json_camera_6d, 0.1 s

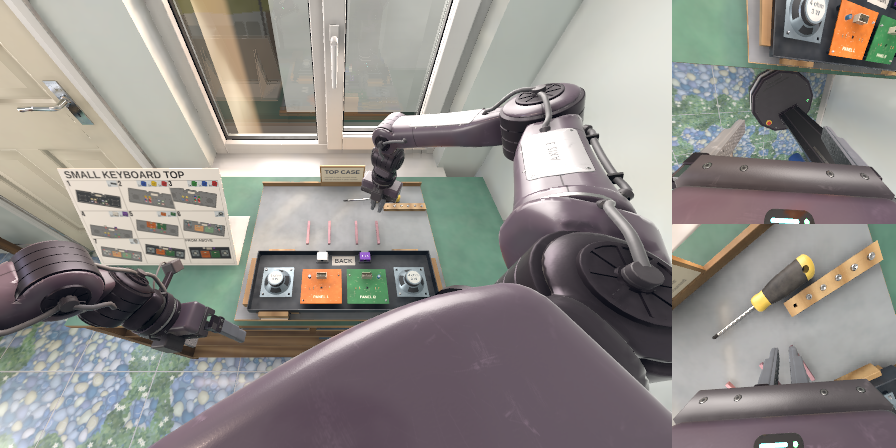R 134 -56 832, -1 57 82, 88 39 -26, 13. L -244 230 512, 35 61 71, 94 -21 -28, 110. Base. Head -30 55. Camera 727, 0 -57 -82
{"right": {"position": [0.134, -0.056, 0.832], "rotation": [0.466, -0.725, 0.507, 0.885, 0.387, -0.259], "gripper": 0.013}, "left": {"position": [-0.244, 0.230, 0.512], "rotation": [0.019, -0.765, 0.644, 0.938, -0.210, -0.276], "gripper": 0.110}, "base": [0.000, 0.000, 0.000], "head": [-0.524, 0.960]}

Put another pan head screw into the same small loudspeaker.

{"right": {"position": [0.172, -0.073, 0.850], "rotation": [0.230, -0.801, 0.552, 0.973, 0.195, -0.122], "gripper": 0.013}, "left": {"position": [-0.244, 0.230, 0.512], "rotation": [0.019, -0.765, 0.644, 0.938, -0.210, -0.276], "gripper": 0.110}, "base": [0.000, 0.000, 0.000], "head": [-0.524, 0.960]}
